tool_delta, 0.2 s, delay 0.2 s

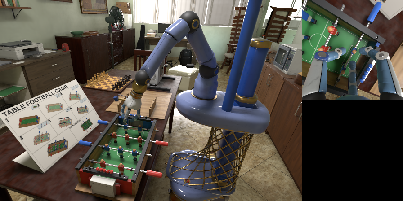R -115 501 757, -34 94 2, 22 6 97, 38, tips 0 -27 147, 23 14 147, -23 14 146. Base. Camera 620, 1 45 89, 100 -3 0

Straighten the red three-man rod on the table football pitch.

R472424487479501492501t500499500i500500500m500500500 B500500500
